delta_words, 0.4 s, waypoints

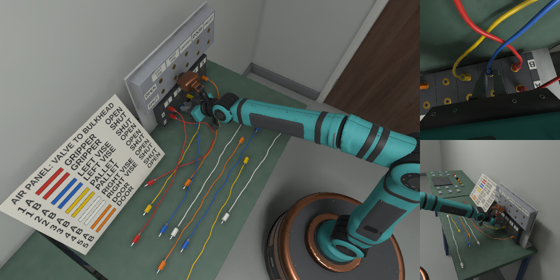R -86 839 627, -71 56 44, -52 0 -85, 14. Camera 897, 2 87 49, 100 -2 0

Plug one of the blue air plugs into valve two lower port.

R left 11 away 7 tipaway 0 close 14
